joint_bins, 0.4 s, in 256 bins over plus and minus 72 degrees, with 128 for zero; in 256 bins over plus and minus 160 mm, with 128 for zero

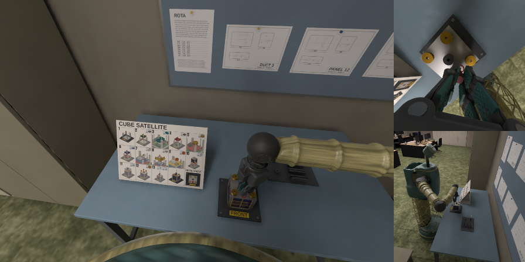R joints 89 42 84 136 85 86 146, 478 -59 166, 0 0 -100, -78 -63 0, 11. Torso joints 714. Base. Camera 129 24 748, 70 22 -68, 30 -95 0

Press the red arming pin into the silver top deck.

127 128 127 128 126 127 128 0 128 128 128 128
